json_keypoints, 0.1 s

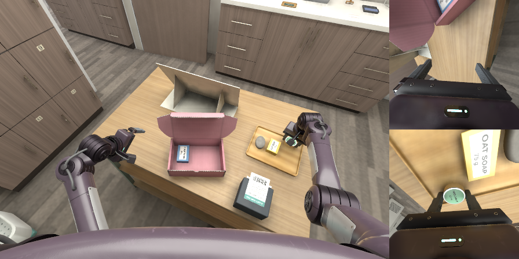R 586 -461 829, 16 -14 -98, 65 76 0, 53. L 486 257 946, 56 -20 -80, -65 49 -58, 110. Base. Camera 128 1 1562, 58 2 -82, 3 -100 0
{"right": {"points": [567.0, -444.8, 946.5, 562.0, -489.3, 829.3, 609.8, -433.5, 829.0]}, "left": {"points": [418.6, 281.2, 1042.5, 444.0, 288.4, 908.7, 528.5, 225.3, 984.2]}, "base": [0.0, 0.0, 0.000]}

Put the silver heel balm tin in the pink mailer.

{"right": {"points": [567.2, -444.7, 957.0, 565.4, -485.6, 839.8, 606.9, -437.1, 839.6]}, "left": {"points": [418.8, 281.2, 1042.5, 444.2, 288.3, 908.7, 528.7, 225.3, 984.2]}}
